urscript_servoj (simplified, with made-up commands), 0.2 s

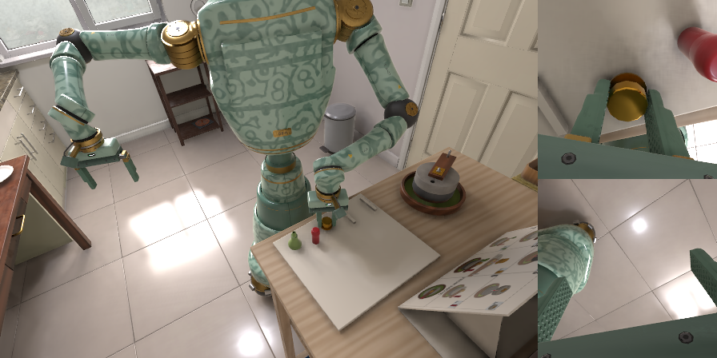R joints 70 107 -82 121 113 -88 42, 260 -503 253, 0 0 -100, -1 -100 0, 110. L joints 43 23 -77 93 75 -101 90, 366 84 29, 0 0 -100, -14 -99 0, 33. Torso joints 435. Base. Camera 928 -99 738, -75 3 -66, 14 98 -11
right: servoj([1.2133, 1.8604, -1.4350, 2.1189, 1.9796, -1.5302, 0.7295])
right: rq_move(0)
left: servoj([0.7477, 0.4018, -1.3353, 1.6216, 1.3164, -1.7585, 1.5630])
left: rq_move(179)
set_torso([0.435])
set_base([0.000, 0.000, 0.0000])

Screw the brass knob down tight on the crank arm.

right: servoj([1.2134, 1.8610, -1.4350, 2.1200, 1.9793, -1.5300, 0.7299])
left: servoj([0.7732, 0.4327, -1.3261, 1.6962, 1.3742, -1.8215, 1.6417])
left: rq_move(188)
